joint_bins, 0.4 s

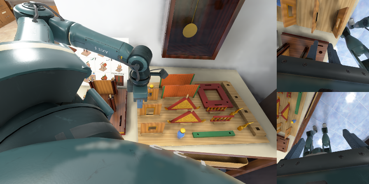R joints 125 44 -98 109 -60 98 -114, 382 -166 455, 0 0 -100, 0 -100 0, 110. L joints 98 80 -116 135 -102 77 17, 300 301 197, 0 1 -100, -64 -77 -1, 28. Torso joints 464. Base. Head 49 49. Camera 81 59 629, 44 50 -75, 75 -66 0

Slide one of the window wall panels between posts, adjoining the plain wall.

128 128 128 128 128 128 128 255 105 75 130 124 111 115 182 65 128 128 128 128 128 128
